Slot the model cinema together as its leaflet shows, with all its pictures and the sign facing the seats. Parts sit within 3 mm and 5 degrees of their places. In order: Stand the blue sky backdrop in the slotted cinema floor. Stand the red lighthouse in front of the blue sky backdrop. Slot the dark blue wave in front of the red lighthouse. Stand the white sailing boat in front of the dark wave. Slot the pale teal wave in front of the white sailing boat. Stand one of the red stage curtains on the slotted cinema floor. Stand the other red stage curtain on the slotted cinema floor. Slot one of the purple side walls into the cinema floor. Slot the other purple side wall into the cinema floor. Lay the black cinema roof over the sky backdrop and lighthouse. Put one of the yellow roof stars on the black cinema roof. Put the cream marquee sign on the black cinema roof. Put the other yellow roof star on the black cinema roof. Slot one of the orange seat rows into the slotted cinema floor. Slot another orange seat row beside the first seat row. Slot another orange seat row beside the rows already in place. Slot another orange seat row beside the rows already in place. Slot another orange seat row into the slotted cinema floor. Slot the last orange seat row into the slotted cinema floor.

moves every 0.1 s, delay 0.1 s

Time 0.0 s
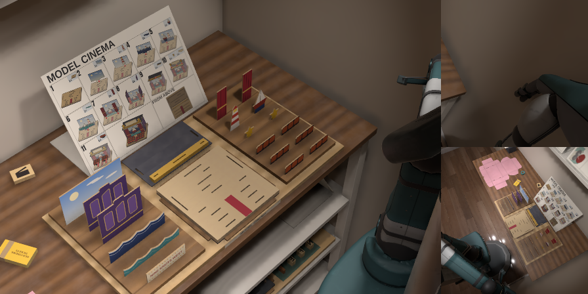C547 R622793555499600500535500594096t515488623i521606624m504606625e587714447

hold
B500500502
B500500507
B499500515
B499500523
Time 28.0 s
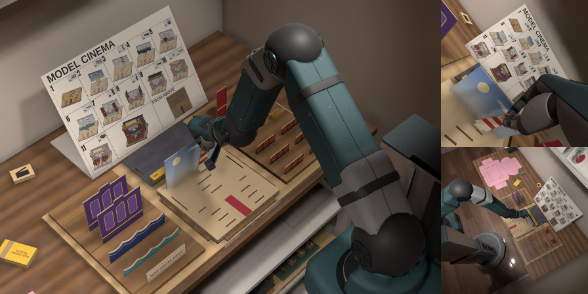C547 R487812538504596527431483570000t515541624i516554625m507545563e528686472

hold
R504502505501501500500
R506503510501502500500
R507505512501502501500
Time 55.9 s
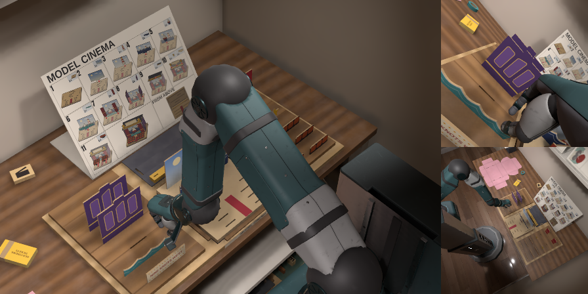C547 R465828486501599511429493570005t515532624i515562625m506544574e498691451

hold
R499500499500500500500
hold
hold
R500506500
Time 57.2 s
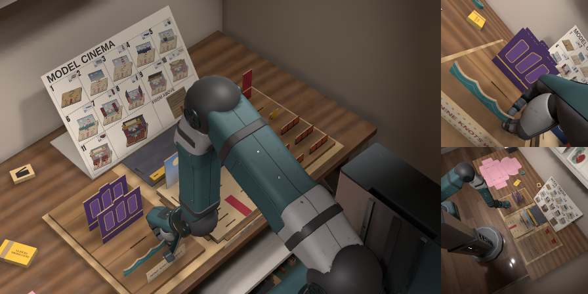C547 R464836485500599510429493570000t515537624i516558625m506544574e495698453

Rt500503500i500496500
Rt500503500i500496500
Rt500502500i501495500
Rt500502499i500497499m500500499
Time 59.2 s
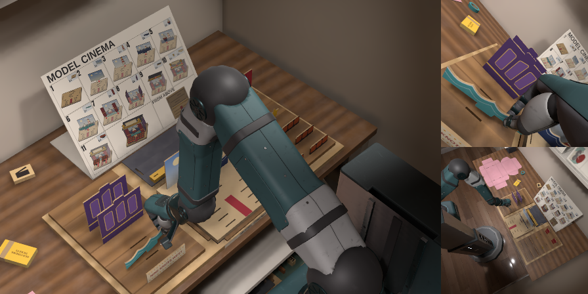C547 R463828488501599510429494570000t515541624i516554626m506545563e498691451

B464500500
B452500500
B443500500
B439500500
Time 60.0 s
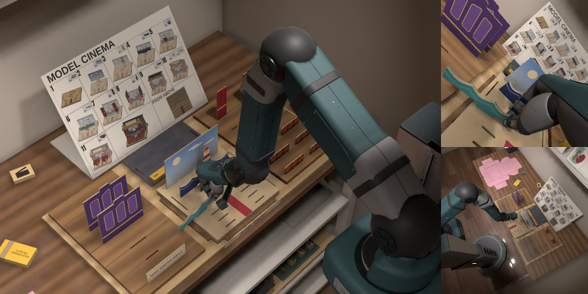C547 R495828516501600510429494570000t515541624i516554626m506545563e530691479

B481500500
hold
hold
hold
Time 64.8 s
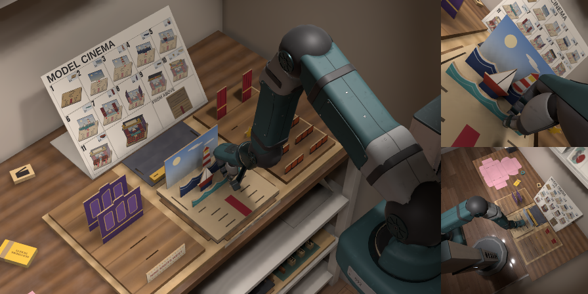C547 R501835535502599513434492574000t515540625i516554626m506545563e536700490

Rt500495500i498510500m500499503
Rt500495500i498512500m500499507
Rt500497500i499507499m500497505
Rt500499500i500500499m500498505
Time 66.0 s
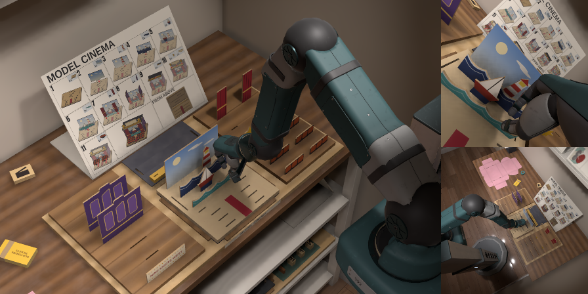C547 R501828536502599513434491574002t515534625i516560625m506543573e538694488

R497462537502499497500
R497463538503499497500
R497471539503499497500
R497484543503499497500
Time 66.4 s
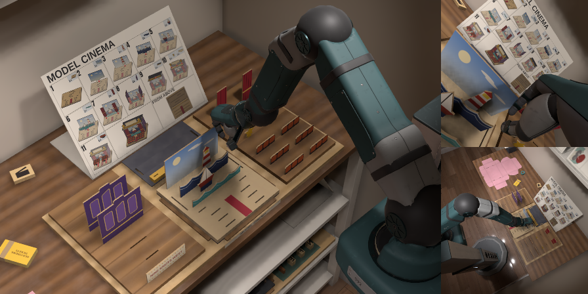C547 R500813550506598516432492573005t515532625i516562625m506544574e543687486

R497495548503499496500
R496499554503498496500
R496500556504498496500
R496500556504497496500
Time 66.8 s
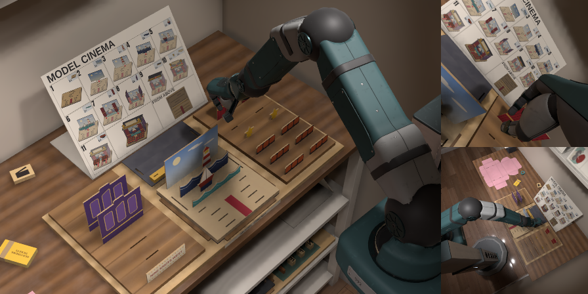C547 R498809570511597520430493572005t515532625i516562625m506544574e544693491

R496500549504497496500
R497500539503498497500
R498500524
R500500510
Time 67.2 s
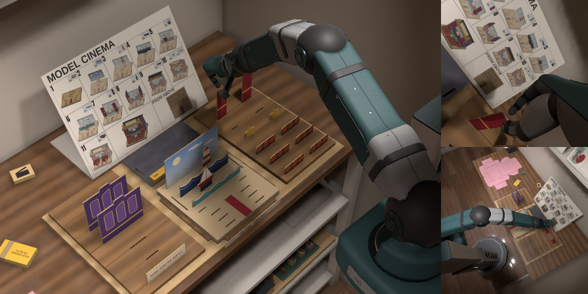C547 R497809592516596525428494569005t515532625i516562625m506544574e544708498

hold
R500500500501499500500
hold
hold
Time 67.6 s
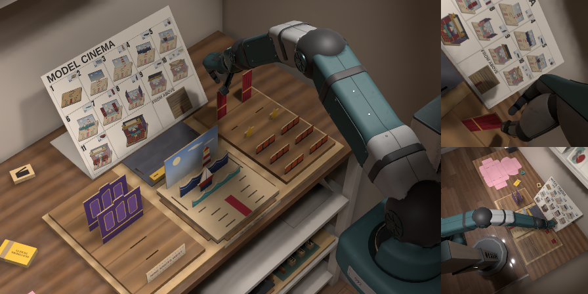C547 R497809593516595526427494568005t515532625i516562625m506544574e544708498

R500509500
R500518500t500506500i500495500
R500519500
R500513500t500506500i500495500
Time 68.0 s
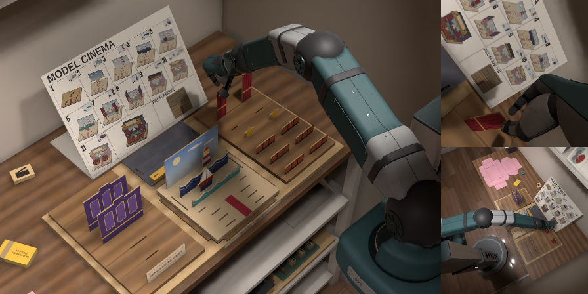C547 R497814593516595526427494568002t515535625i516560626m506544574e544712499

R500506500t501506500i501495500
Rt500505500i500495500
Rt500504500i501494500
Rt500504498i500496498
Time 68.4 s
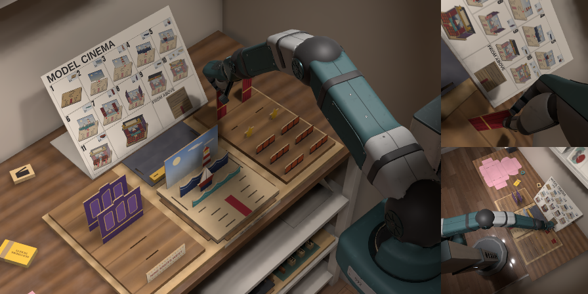C547 R497816593516595526427493568000t515540625i516555626m506544574e544714500

Rt501508497i501492497m500500498
Rt502511496i502491496m500500497
R500499500i501494497m500500497
R500492500t501511496i501495497m500500497
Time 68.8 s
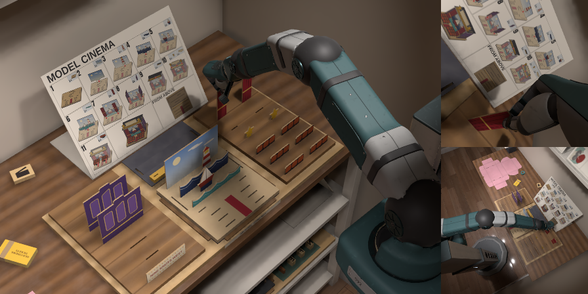C547 R497816593516595526427493568000t515539625i517552626m506544573e544714500

R500485500i501496497m500500497
R501480499m500500497
R502481496500500500500t501510497m500500497
R506485489
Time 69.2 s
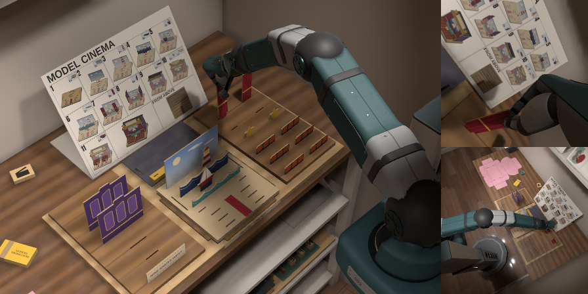C547 R497811593516595526427493568000t515541624i517554626m506544569e544710499

R512488480t501507498i501492497m500500497
R519486470500501500500
R524484462
R527485457m500500497
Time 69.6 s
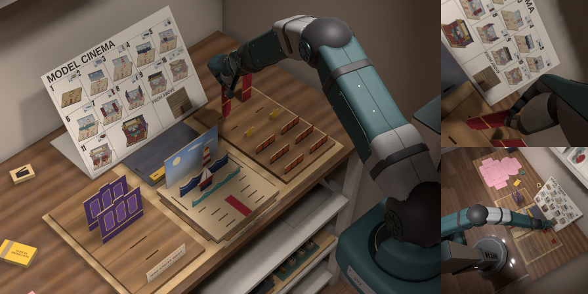C547 R502804584516595527428493569000t515542624i516555625m506544565e547693493

R528488455499501500500
R528494456
R526500459499501499500
R521503468
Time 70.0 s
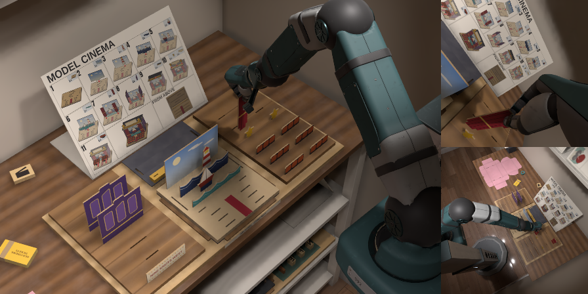C547 R512800568516595527428492569000t515542624i516555625m507544563e551682487

R514502478
R507501489
hold
hold
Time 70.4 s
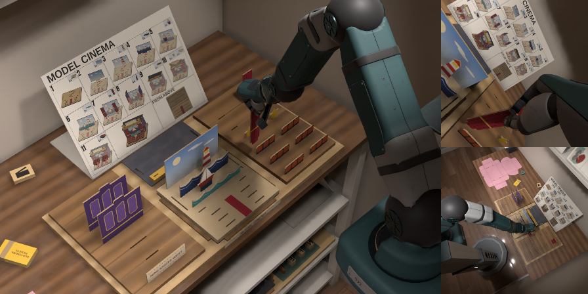C547 R519801557516595526429493570000t515542624i516555625m507544563e553677484

hold
B504500499
B516500498
B533500495
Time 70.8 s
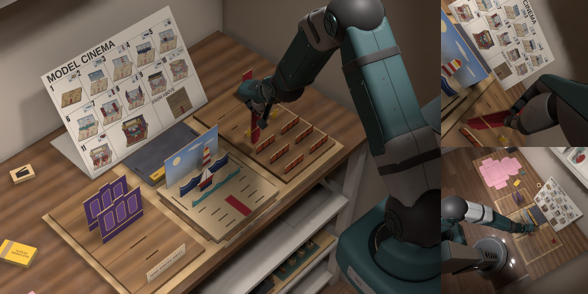C547 R519801557517595526429494570000t515542624i516555625m507544563e553677484

B546500493
B550500492
B547500493
B536500494
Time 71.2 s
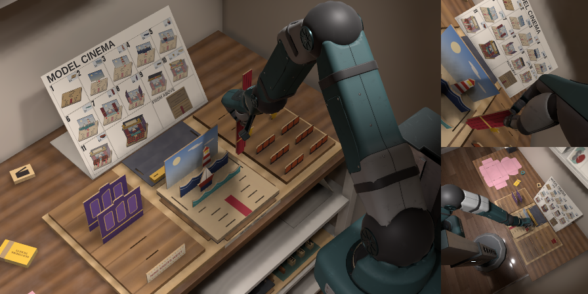C547 R508801547517595526430494571000t515542624i516555625m507544563e541677473

B520500496
hold
hold
hold
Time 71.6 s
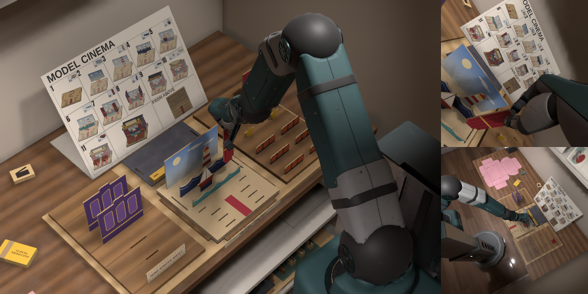C547 R502801542518595525431494572000t515542624i516555625m507544563e535677468

hold
hold
R501500500
Rt502507498m500501500
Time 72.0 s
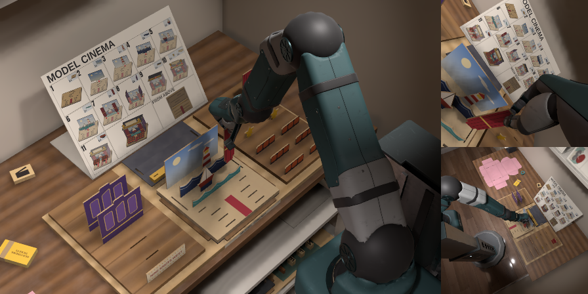C547 R502801542517595525431494572000t515542624i516555625m507544563e535677467

hold
hold
hold
R508502495501501500500
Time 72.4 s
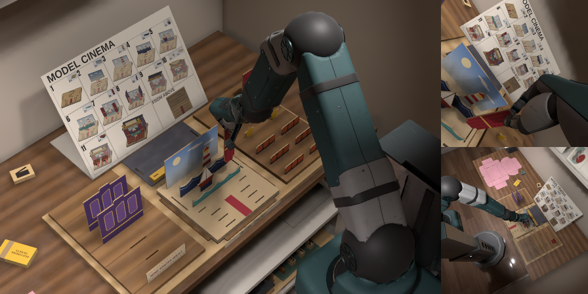C547 R502801542517595525431494572000t515542624i516555625m507545563e535677468

R515506489502501500500
R520513485503502500500
R521520486503502500500
R515521491
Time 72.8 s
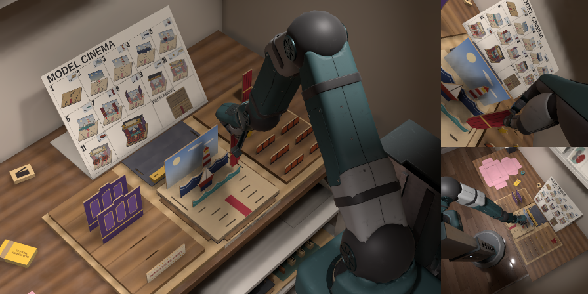C547 R507803538518595527432492573000t515542624i516555625m507545563e536677468

R507518496501501500500
R502512499
R501507500
R500503500
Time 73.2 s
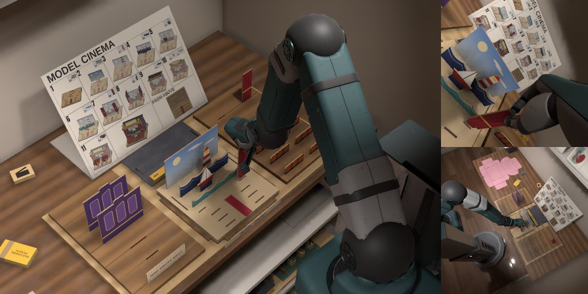C547 R511811536518594529433490573000t515542624i516555625m507545563e536681472

hold
hold
hold
R501500501
R501500501499500500500
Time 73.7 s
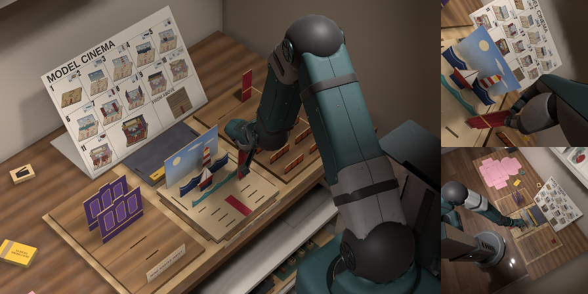C547 R511812536518594529433490573000t515542624i516555625m507545563e536682472

R500501501
R500502501
R500504500500500500500
R500504500
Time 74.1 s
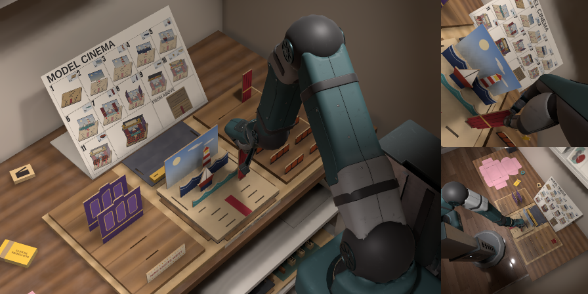C547 R511812536518594528433491574000t515542624i516555625m507545563e536682473

hold
hold
R500500500
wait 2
R500501500
R500502499
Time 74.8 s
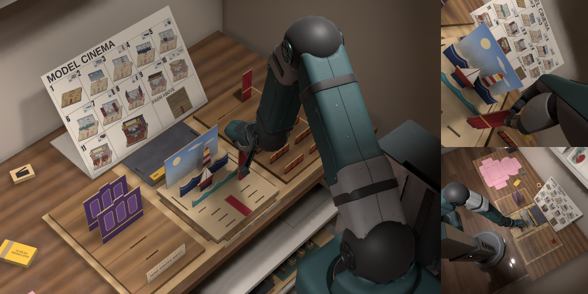C547 R511813536518594528433491574000t515542624i516555625m507545563e536683473

R500505499
R500506499
R500504500
hold
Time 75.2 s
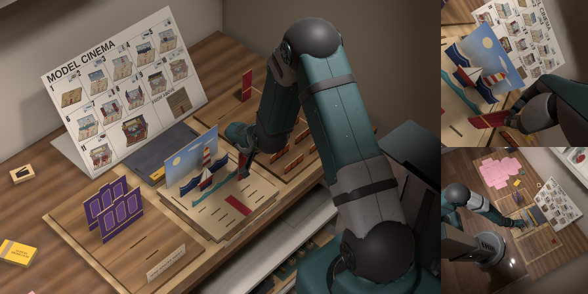C547 R511815536518594528433491574000t515542624i516555625m507545563e535684474

hold
Rt502505498i501494498
Rt500502499i500498499
Rt500499500i500501500
Rt500497500i500503500
Rt500495500i499505500
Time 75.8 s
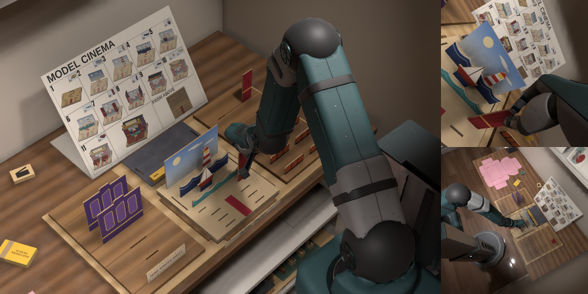C547 R511815536518594528433491574000t515541624i516556625m507545563e535685474

Rt500491500i499507500m500498503
Rt500493500i499504500m500499503
Rm500499507
R500499500m500500504
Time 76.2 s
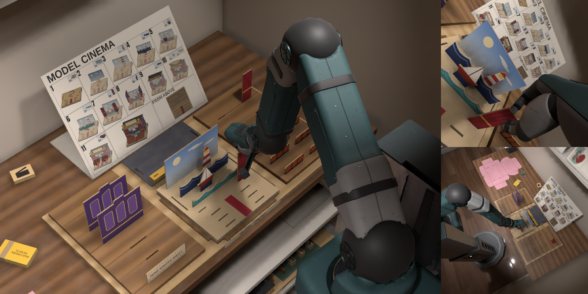C547 R511815536518594528433491574005t515533624i515562625m507544566e535685474

R500492500
R500485500m500500502
R500482500
R498484502m500500502
